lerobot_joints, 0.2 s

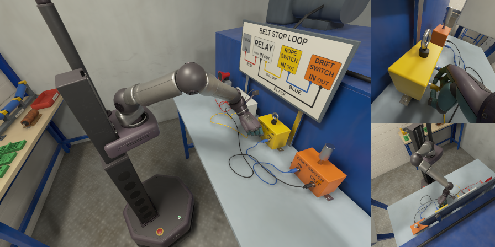R joints 58 68 51 89 73 -68 -29, 559 -341 30, 34 -10 -94, -30 -96 0, 6, tips 14 32 106, 18 60 108, 7 45 63, -10 43 56, -22 42 51. Torso joints 726. Base. Camera -45 -709 652, 37 69 -62, 83 -55 -11
{"j1.pos": 57.9, "j2.pos": 67.9, "j3.pos": 50.7, "j4.pos": 89.1, "j5.pos": 72.7, "j6.pos": -67.9, "j7.pos": -28.8, "grip.pos": 6, "thumb_x.pos": 14.1, "thumb_y.pos": 32.0, "thumb_z.pos": 105.6, "index_x.pos": 18.5, "index_y.pos": 60.3, "index_z.pos": 107.9, "middle_x.pos": 6.6, "middle_y.pos": 45.0, "middle_z.pos": 62.6, "ring_x.pos": -9.9, "ring_y.pos": 43.1, "ring_z.pos": 56.1, "little_x.pos": -21.8, "little_y.pos": 42.1, "little_z.pos": 50.7, "t1.pos": 725.6, "forward.pos": 0.0, "left.pos": 0.0, "turn_left.pos": 0.0}

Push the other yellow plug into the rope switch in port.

{"j1.pos": 59.0, "j2.pos": 66.3, "j3.pos": 51.3, "j4.pos": 91.2, "j5.pos": 73.4, "j6.pos": -68.1, "j7.pos": -28.9, "grip.pos": 33, "thumb_x.pos": 12.1, "thumb_y.pos": 12.0, "thumb_z.pos": 110.7, "index_x.pos": 14.5, "index_y.pos": 83.3, "index_z.pos": 109.9, "middle_x.pos": 6.6, "middle_y.pos": 44.0, "middle_z.pos": 68.6, "ring_x.pos": -9.9, "ring_y.pos": 42.1, "ring_z.pos": 59.1, "little_x.pos": -21.8, "little_y.pos": 41.1, "little_z.pos": 53.7, "t1.pos": 725.7, "forward.pos": -0.1, "left.pos": 0.0, "turn_left.pos": 0.0}
